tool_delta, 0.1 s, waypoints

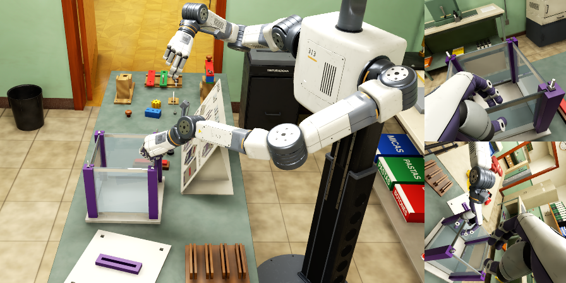R -98 710 1502, -41 90 -14, 1 -15 -99, 22, tips 15 28 124, 24 65 125, 6 66 125, -10 41 66, -21 39 59. L -145 932 1342, -8 91 42, 99 5 9, 22, tips 15 -28 124, 24 -65 125, 7 -65 125, -10 -41 64, -21 -38 58. Base. Camera 1134, 3 54 84, 100 -5 0

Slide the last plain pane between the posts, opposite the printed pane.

R500500501500500500501t500499500i500500500m500501500r500500500l500500500 L499499501500500500501t500501500i500500500m500499500r500500503l501500499 B500501500
